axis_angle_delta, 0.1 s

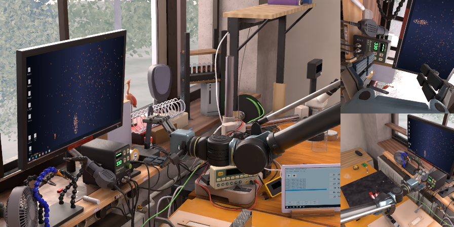R 779 648 183, 69 72 0, 0 0 100, 120. Camera -890 1029 741, 93 -26 -27, -27 -96 -1

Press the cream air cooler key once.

position: -2.3 -2.1 0.0; rotation: -0.62 0.78 0.08 0.1
